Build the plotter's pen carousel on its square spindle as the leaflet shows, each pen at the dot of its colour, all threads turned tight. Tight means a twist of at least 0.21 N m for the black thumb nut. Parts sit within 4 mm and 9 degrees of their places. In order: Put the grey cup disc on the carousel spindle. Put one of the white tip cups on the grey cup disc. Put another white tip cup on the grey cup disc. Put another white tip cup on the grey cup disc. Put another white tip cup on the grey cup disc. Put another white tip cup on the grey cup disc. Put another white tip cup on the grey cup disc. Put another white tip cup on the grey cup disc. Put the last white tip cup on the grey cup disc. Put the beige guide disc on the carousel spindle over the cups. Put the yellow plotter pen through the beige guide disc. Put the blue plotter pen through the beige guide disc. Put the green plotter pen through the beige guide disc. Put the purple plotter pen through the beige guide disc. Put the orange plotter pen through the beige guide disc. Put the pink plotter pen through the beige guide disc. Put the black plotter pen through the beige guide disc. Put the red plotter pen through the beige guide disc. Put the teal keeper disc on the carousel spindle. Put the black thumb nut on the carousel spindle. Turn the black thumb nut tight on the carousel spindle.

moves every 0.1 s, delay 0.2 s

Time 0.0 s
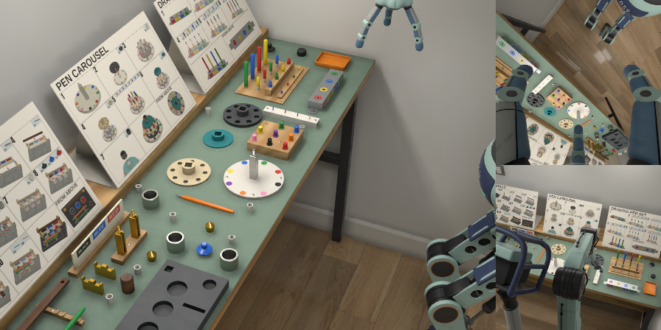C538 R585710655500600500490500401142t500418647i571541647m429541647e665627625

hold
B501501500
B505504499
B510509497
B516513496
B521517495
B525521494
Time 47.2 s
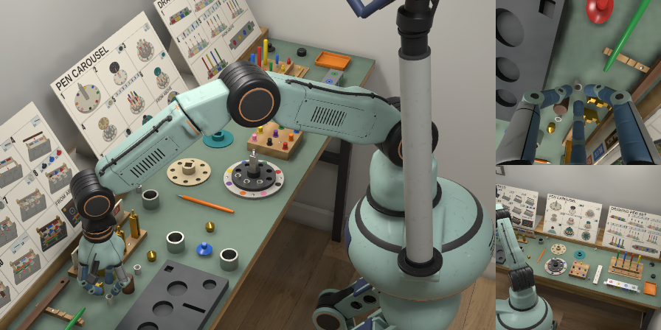C538 R426782514500600500414499552022t500481646i517509647m484510647e500681544

R500517500
R500514500
R500509500
R500503500
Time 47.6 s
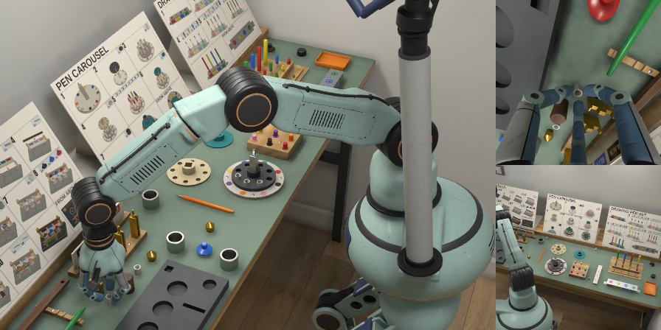C538 R426787514500600500414500552022t500481646i517509647m484510647e498684543

hold
Rt500504500i495498500m505497499
hold
Rt500504500i495498500m505497500
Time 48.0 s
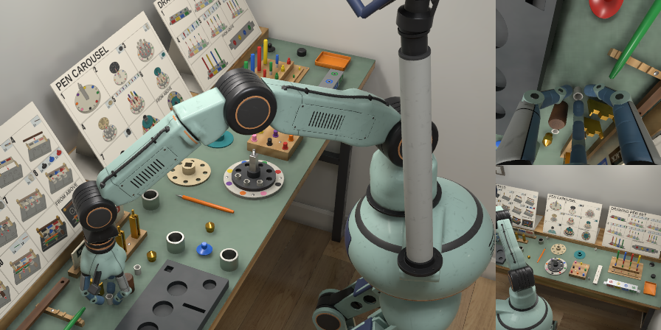C538 R426789514500600500414499552021t500482646i516509647m485509647e498685543

Rt500504500i495497500m504497500
Rt500504500i495497500m504497500
Rt500502499i497498498m503498498
Rt500505497i493496495m507496495
Rt500508495i489493492m511494493
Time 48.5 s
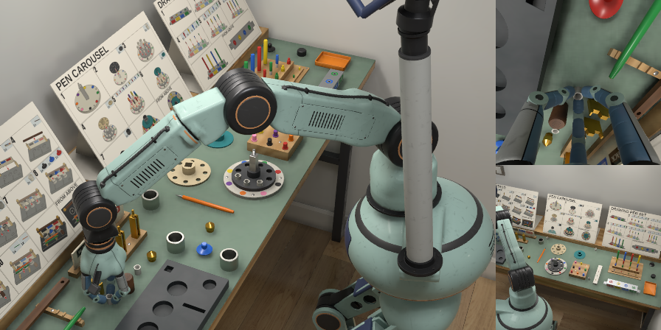C538 R426789514500600500414499552012t500486647i512507648m489507648e498685543

hold
Ri490494494m509495495
hold
hold
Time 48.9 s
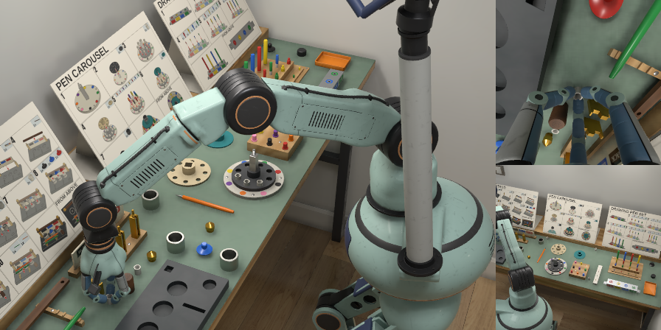C538 R426789514500600500414499552010t500486646i511506646m490506646e498685543

R500490500
R500479500
R500467500
R501459500
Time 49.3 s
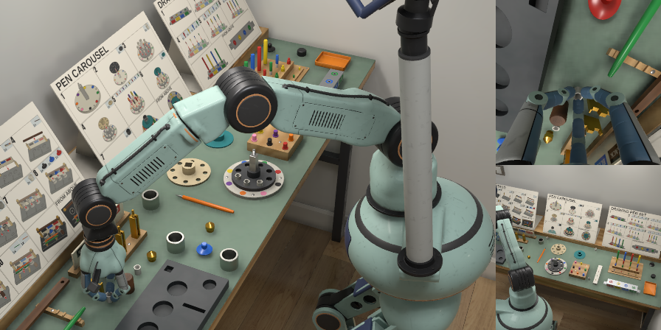C538 R426784514499600500414499552010t500486646i511507646m490506646e499682543

R502453502
R505451506
R515458517500501499500
R525470529
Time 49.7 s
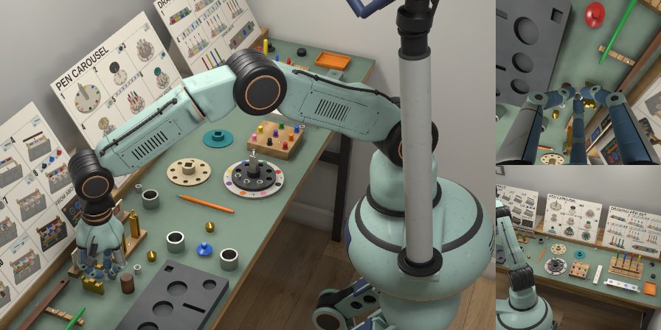C538 R427765515499600500414499552010t500486646i511507646m490506646e504672546

R531481536500501499500
R534490539500501499500
R535496540500501499500
R536499540
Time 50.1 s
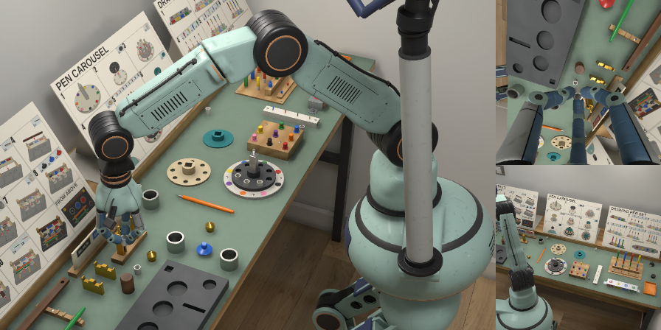C538 R438756527500600500415500553010t500486646i511507646m490506646e512659552

R535500540500501500500
R535500541501502500500
R535500540501502499500
R535500539
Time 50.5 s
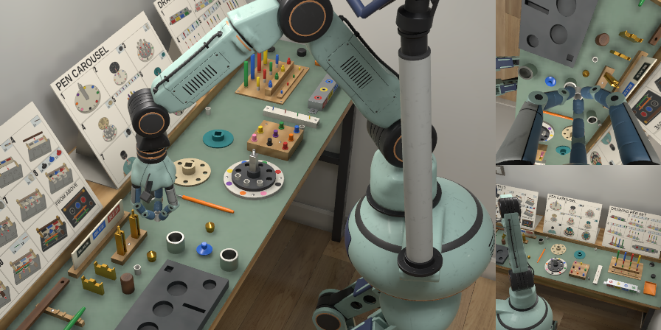C538 R453755545499600499416500554010t500486646i511507646m490506646e524646562

R535500540500501499500
R535500541i491493494
R535500540501501499500
R535500539501501499500
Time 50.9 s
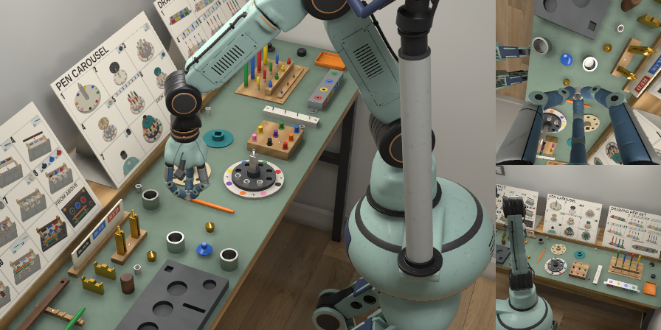C538 R470755565499600499417500556010t500486646i511506646m490506646e538637571

R535500540
R535500540501501500500
R534500539501502499500
R535501540
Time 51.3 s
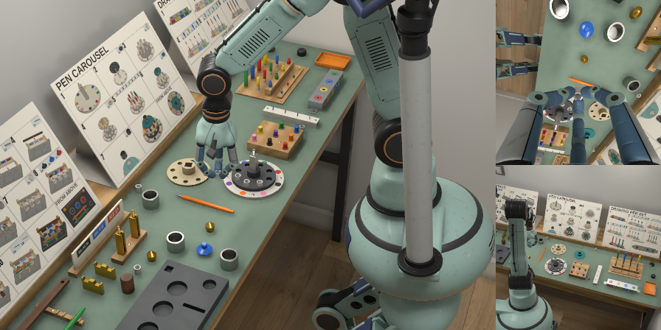C538 R486755582499600500418500557010t500486646i511506646m490506646e549632575

R534502540501501499500
R534503540
R534508540501501500500
R532516537
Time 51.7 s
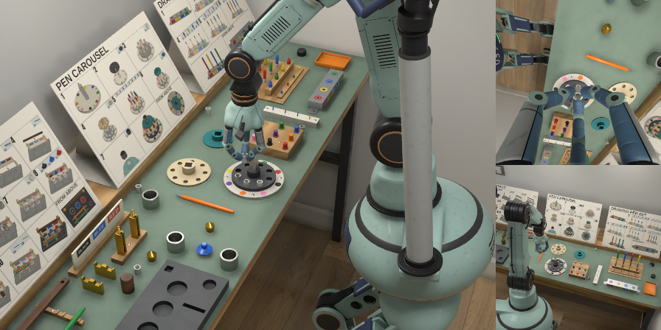C538 R499756598500600500419500558010t500486646i511506646m490506646e556631576

R524528529501501499500
R516539520501501499500
R507544511
R502543504
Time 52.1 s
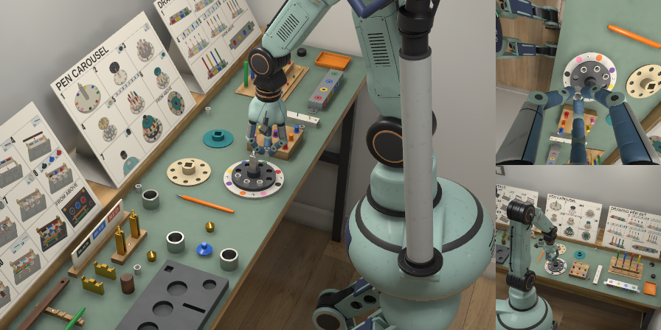C538 R512767613500600500420500560010t500486646i511506646m490506646e552632583

R500533500
R500522500
R500511500
Rt500508496m508494495
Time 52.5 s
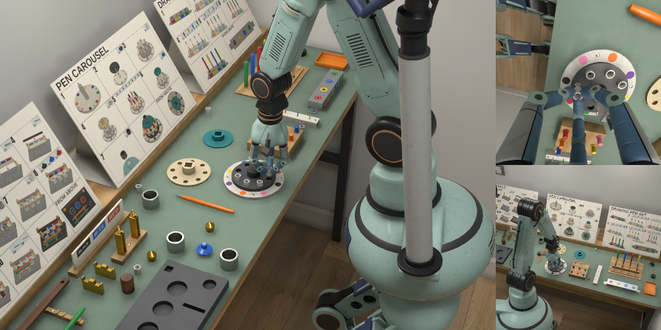C538 R513781614500600500420500560010t500486646i511506646m490506646e541638590

hold
R500500500
hold
hold
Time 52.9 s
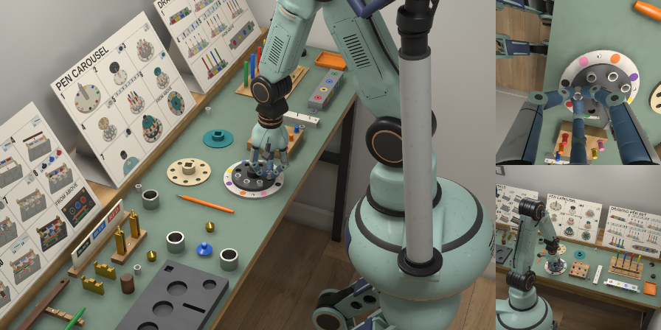C538 R513783614500600500420500560010t500486646i511506646m490506646e539640591

hold
R499500500
R499501500
hold
R500502500
R500503500
R500504500
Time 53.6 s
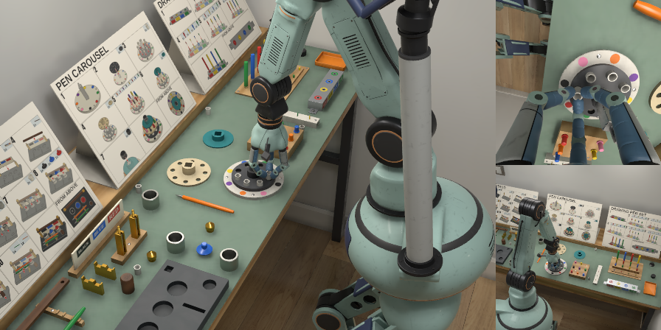C538 R512783614500600500420500560010t500486646i511506646m490506646e538640592

R500504500
R500504500
hold
hold
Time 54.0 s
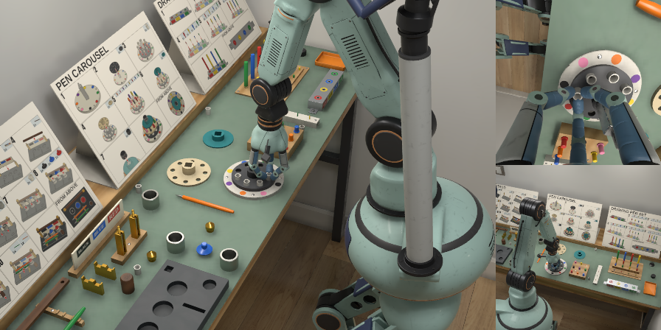C538 R512785614500600500420500560010t500486646i511506646m490506646e537641593

hold
Rt500507497i493495497m506496497
Rt500502499i498498499m502499499
Rt500499500i501500500m499501500
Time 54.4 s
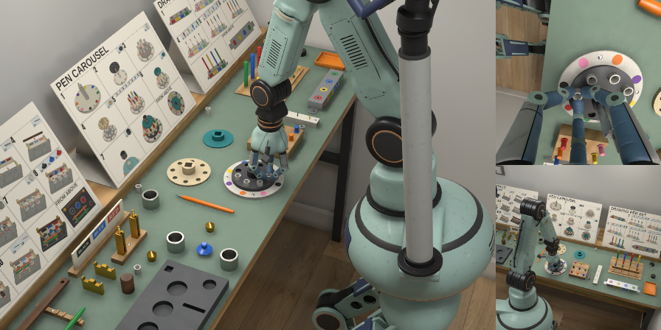C538 R512785614500600500420500560010t500486646i511506646m490506646e537641593

Rt500497500i502501499m497501500
Rt500496500i503502500m497501500
Ri502501500
Rt500499500i502502500m497502500
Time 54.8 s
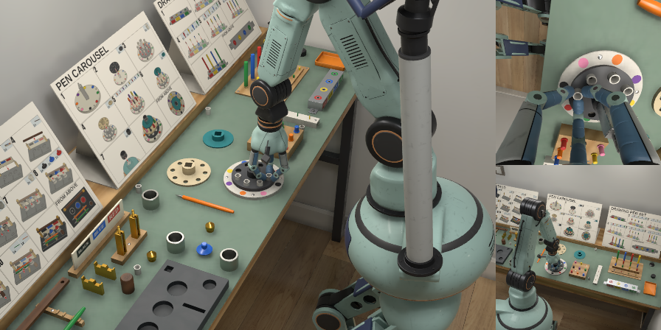C538 R512785614500600500420500560014t500483646i513507646m488507646e537641593

Ri502501500m497502500
R500499500i502501500
R500490500t500499501
R500480500m499501501
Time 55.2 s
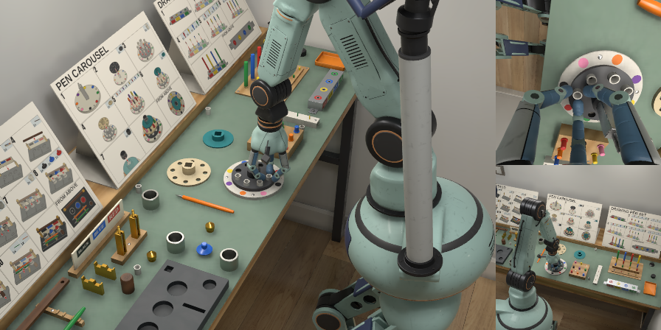C538 R512785614500600500420500560019t500481646i515509646m485508646e537641593

R501468499i501501500
R499458498
R493454493t500501500
R485457485499498500500
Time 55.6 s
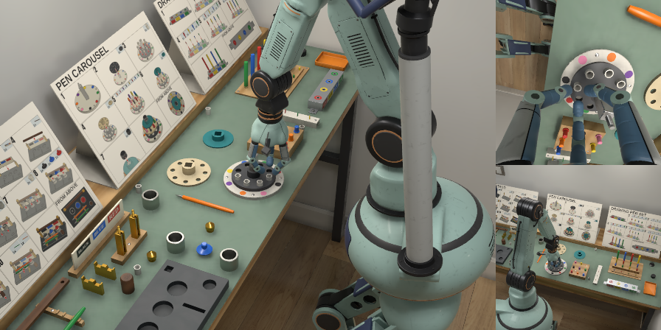C538 R512775613500600501420499560023t500480647i517509646m483510647e548634585

R475469474499497499500
R467480466500497499500
R463490462500497500500
R461495460499496500500
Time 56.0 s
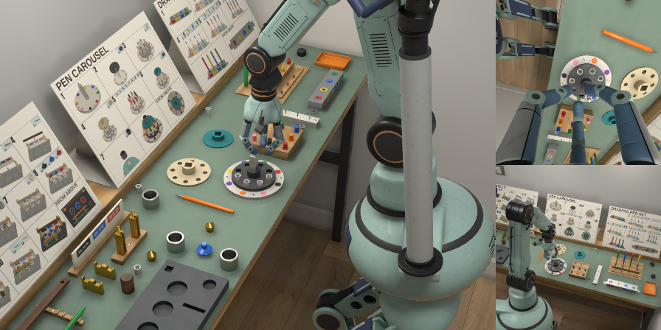C538 R505758605500600500418500558023t500481647i517510646m483510647e556631577

R461499460499496500500
R461501460499496501500
R462501460499497501500
R462500460499497500500
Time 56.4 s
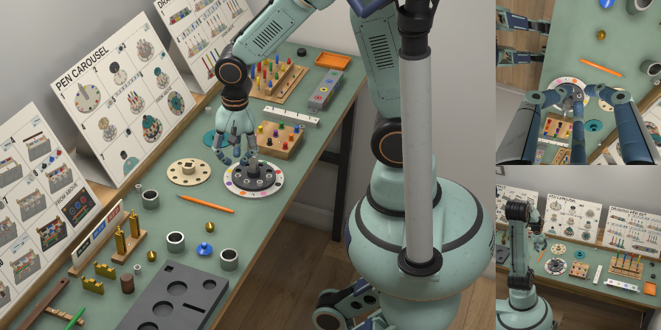C538 R488756588500600501415500553023t500481647i517510646m483510647e548633576

R461501459499496500500
R461501460499496501500
R461501459499497501500
R463501460499497501500
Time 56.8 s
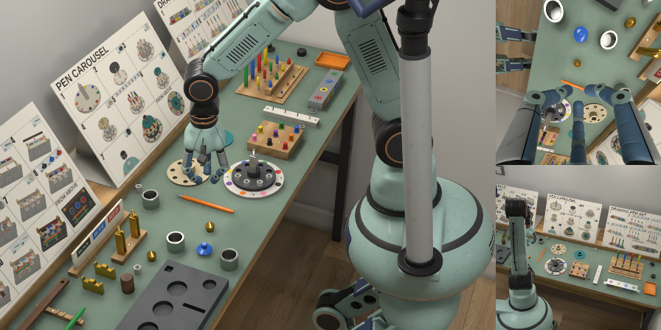C538 R474756573501600501413500549023t500481647i517510646m483510647e540636573

R462501460499496501500
R462502460499496501500
R462506460499496500500
R464512462499497500500
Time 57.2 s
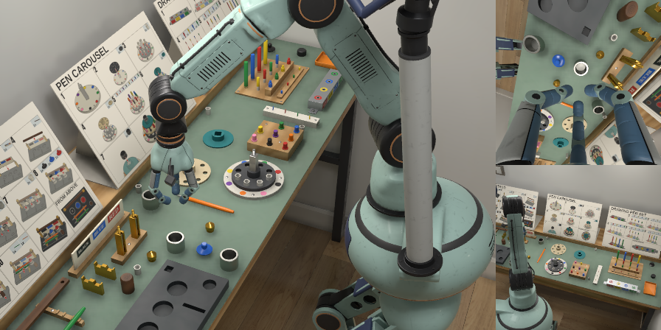C538 R455756553500600501410500544023t500481647i517510646m483510647e525646565

R468523467499497501500
R474534474500497501500
R485541485500498501500
R495543495
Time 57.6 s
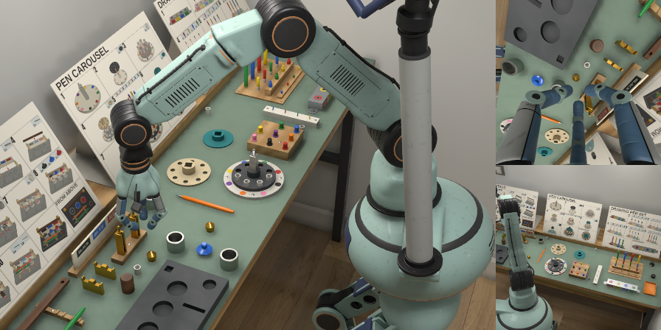C538 R442762539501600500408501540023t500481647i517510646m483510647e515655559

R500534500
R501523501
R500512500
R500504500
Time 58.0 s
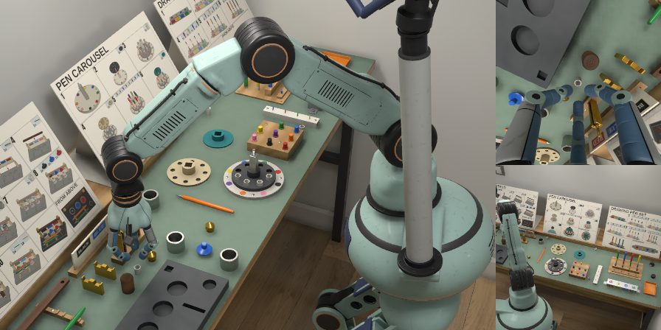C538 R438780535500600500408500539023t500481647i517510646m483510647e506666555

hold
hold
hold
R500508500
R500515500
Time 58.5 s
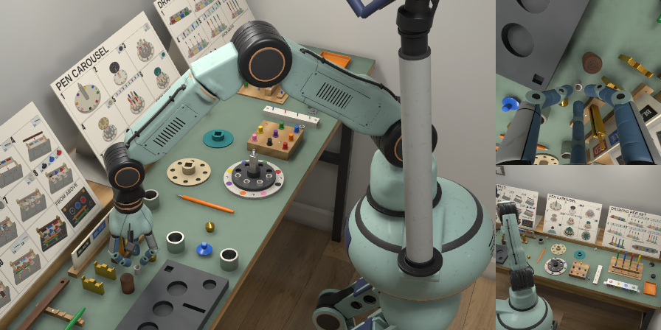C538 R438782535500600500408500539023t500481647i517510646m483510647e506666555

R500518500
R499515500
R500509500
hold
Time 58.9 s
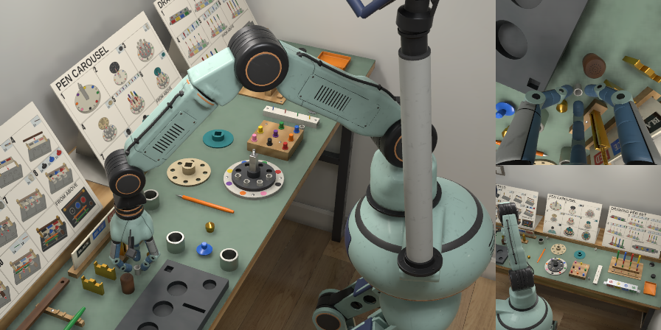C538 R438787535500600500408500539023t500481647i517510646m483510647e504669555

hold
R500500500t500506500i497498501m505497500
hold
Rt500506499i496498500m505497499
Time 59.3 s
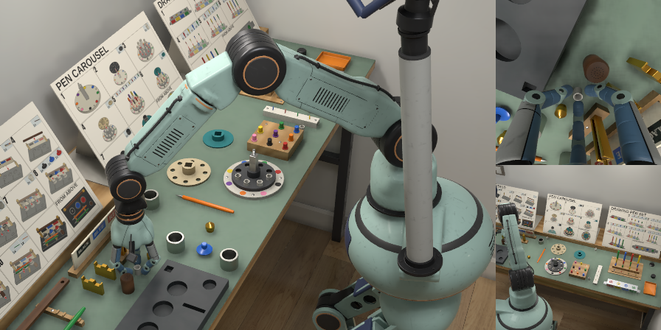C538 R438789535500600500408500539021t500483647i517510646m484509647e503670554

Rt500506500i495497500m505497500
Rt500505500i495497500m505497500
Rt500502499i496498498m504498498
Rt500505496i492495494m508496494
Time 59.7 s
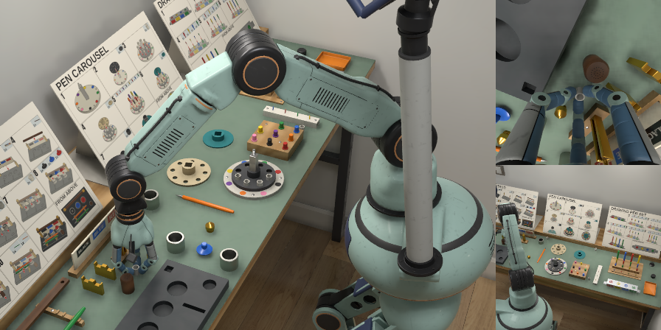C538 R438789535500600500408500539012t500488647i514508648m488507647e503670554

Rt500508494i488493492m512494492
Rm511494493
Rm510495495
hold
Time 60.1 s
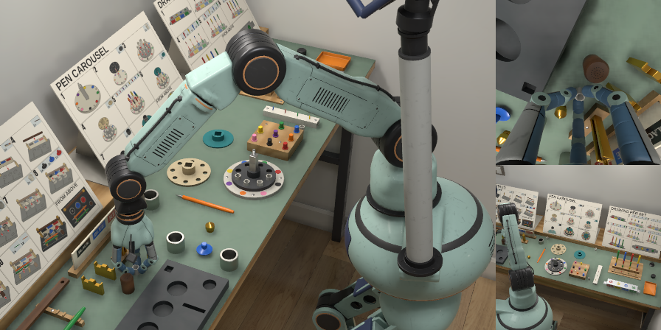C538 R438789535500600500408500539010t500489646i514507646m490506646e503670554

Rt500507497i488495494
hold
R500498500
R500490500
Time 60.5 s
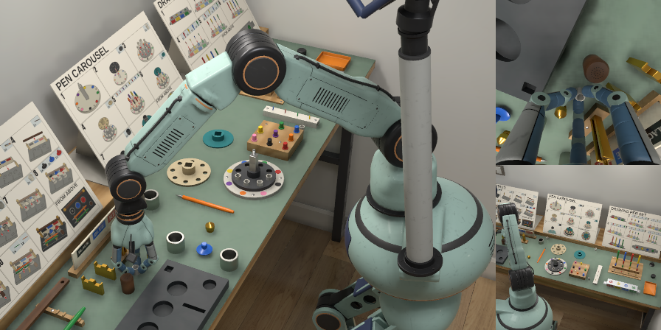C538 R438789535500600500408500539010t500489646i513507646m489506646e503670554

R500479500
R500466500
R501457500
R503451503500499500500
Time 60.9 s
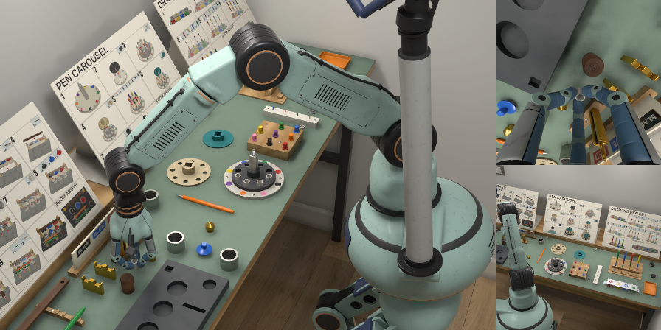C538 R438780535500600500408500539010t500489646i513507646m489506646e506666555

R507451507500498500500
R517460519500496499500
R527472531500495499500
R533483539500494499500
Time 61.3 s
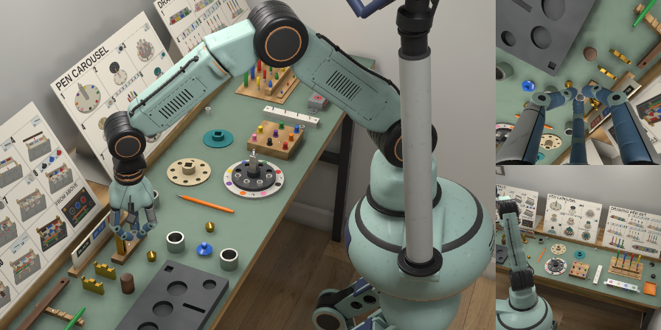C538 R441762538499600500407499537010t500489646i513507646m489506646e513657558

R536491541500494499500
R537496542500494499500
R536499541501493499500
R536501542501493500500
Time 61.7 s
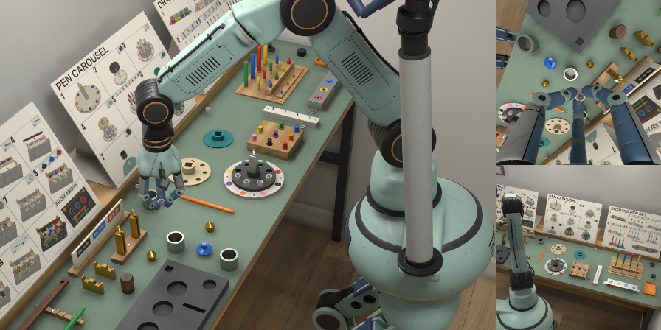C538 R457755557500600499404500527010t500489646i513507646m489506646e528643568

R536501542500494500500
R536500541500494499500
R536500541501494499500
R536501541501494499500
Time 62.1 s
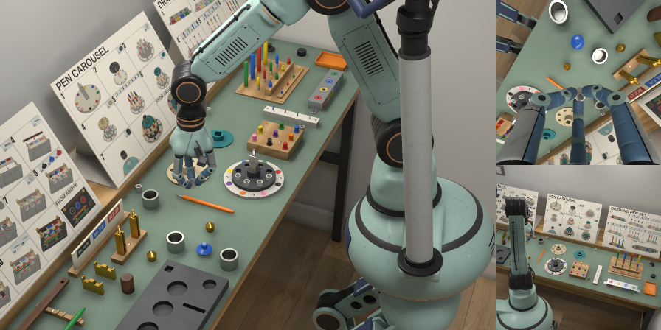C538 R473755575499600499402499517010t500489646i513507646m489506646e540636574

R536501541501494499500
R536500541501494499500
R536500542501494499500
R536501542501494499500
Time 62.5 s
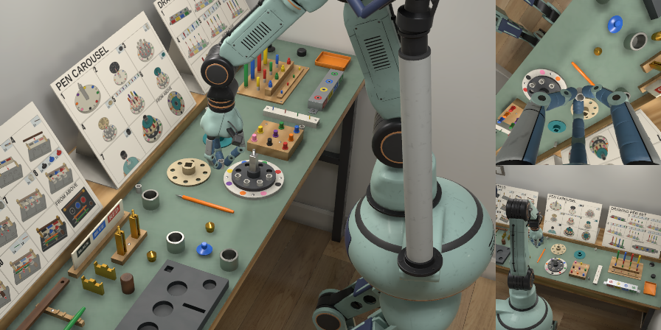C538 R486755591499600499400499509010t500489646i513507646m489506646e548633577

R535503541501494499500
R535508541501494499500
R533514539501494499500
R527526532501494499500
